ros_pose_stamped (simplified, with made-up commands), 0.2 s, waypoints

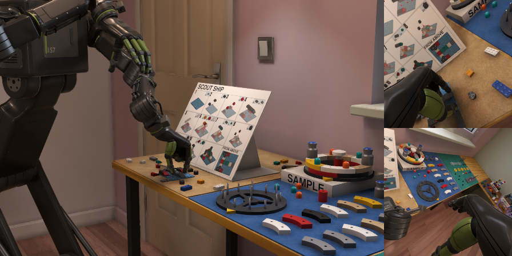R 493 -166 347, 0 0 -100, 100 0 0, 96, tips 15 -12 123, 21 106 124, 4 106 125, -13 107 122, -28 104 102. L 543 6 33, 0 1 -100, -53 -85 -1, 13, tips 15 -28 125, 15 -68 127, 6 -43 74, -10 -40 66, -22 -39 60. Base. Camera 1265 -1253 416, -47 87 -17, 88 47 -1
right_pose: {position: {x: 0.4929, y: -0.1656, z: 0.3466}, orientation: {x: -0.707, y: -0.707, z: 0.000, w: 0.002}}
right_gripper: {position: 0.0960}
right_thumb: {thumb_x: 0.0149, thumb_y: -0.0120, thumb_z: 0.1231}
right_index: {index_x: 0.0211, index_y: 0.1056, index_z: 0.1242}
right_middle: {middle_x: 0.0039, middle_y: 0.1063, middle_z: 0.1253}
right_ring: {ring_x: -0.0125, ring_y: 0.1067, ring_z: 0.1216}
right_little: {little_x: -0.0282, little_y: 0.1043, little_z: 0.1022}
left_pose: {position: {x: 0.5429, y: 0.0061, z: 0.0334}, orientation: {x: -0.961, y: 0.276, z: 0.000, w: 0.003}}
left_gripper: {position: 0.0126}
left_thumb: {thumb_x: 0.0152, thumb_y: -0.0279, thumb_z: 0.1246}
left_index: {index_x: 0.0149, index_y: -0.0677, index_z: 0.1266}
left_middle: {middle_x: 0.0062, middle_y: -0.0433, middle_z: 0.0744}
left_ring: {ring_x: -0.0099, ring_y: -0.0397, ring_z: 0.0661}
left_little: {little_x: -0.0216, little_y: -0.0392, little_z: 0.0598}
base: {forward: 0.0000, left: 0.0000, turn_left: 0.000}

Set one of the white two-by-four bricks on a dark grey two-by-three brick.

right_pose: {position: {x: 0.4922, y: -0.1659, z: 0.3469}, orientation: {x: -0.707, y: -0.707, z: 0.000, w: 0.001}}
left_pose: {position: {x: 0.5422, y: 0.0064, z: 0.0348}, orientation: {x: -0.961, y: 0.276, z: 0.000, w: 0.003}}
left_gripper: {position: 0.0114}
left_thumb: {thumb_x: 0.0156, thumb_y: -0.0286, thumb_z: 0.1245}
left_index: {index_x: 0.0148, index_y: -0.0664, index_z: 0.1261}
left_middle: {middle_x: 0.0062, middle_y: -0.0431, middle_z: 0.0740}
left_little: {little_x: -0.0215, little_y: -0.0392, little_z: 0.0599}
base: {forward: 0.0002, left: 0.0000, turn_left: 0.000}
